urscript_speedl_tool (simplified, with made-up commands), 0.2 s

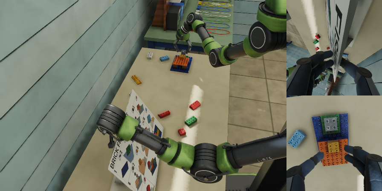R 235 869 1400, 5 100 -2, 95 -6 -31, 45, tips 0 -32 145, 12 30 146, -12 31 146. L -104 740 620, 38 78 50, -93 31 22, 3, tips 0 10 145, 12 -12 146, -12 -8 146. Base. Camera 1724, -3 67 74, 100 4 0

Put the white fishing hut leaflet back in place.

right: speedl(in_tool([0.000, 0.000, 0.000, 0.00, 0.00, 0.00]), a=5)
right: rq_move(163)
right: set_thumb([0.000, 0.000, 0.000])
right: set_index([0.000, 0.000, 0.000])
right: set_middle([0.000, 0.000, 0.000])
left: speedl(in_tool([0.000, 0.000, 0.000, 0.00, 0.00, 0.00]), a=5)
left: rq_move(210)
left: set_thumb([0.000, 0.058, 0.000])
left: set_index([0.000, -0.046, 0.002])
left: set_middle([0.000, -0.058, 0.002])
set_base([0.000, 0.000, 0.00])
